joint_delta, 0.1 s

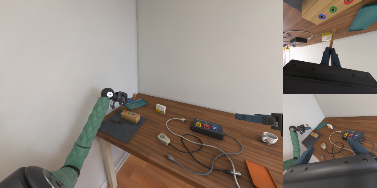R joints 43 32 -17 136 -112 80 24, 635 -91 320, 50 76 -41, 76 -62 -21, 110. L joints 12 38 24 118 67 -82 145, 712 534 162, 78 -38 -50, 56 79 26, 7. Torso joints 633. Camera 136 55 561, 75 52 -41, 57 -82 0

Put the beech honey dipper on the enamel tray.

L516531477467534495403493
